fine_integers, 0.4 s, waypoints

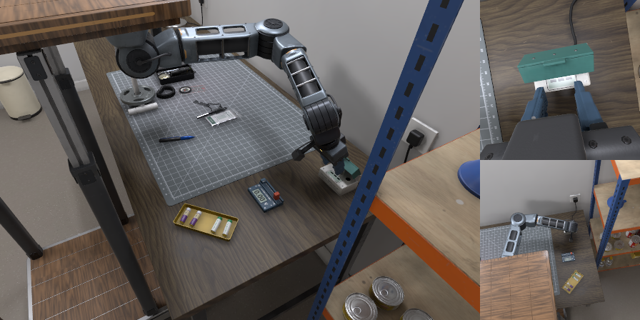R 715 -450 94, 42 1 -91, 1 -100 -1, 41. Camera 157 -899 717, 35 65 -67, 88 -48 0
71546,-44987,9415,-30589,-142,-6799,4076

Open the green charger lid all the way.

72387,-44955,7933,-30328,-155,-7968,4076
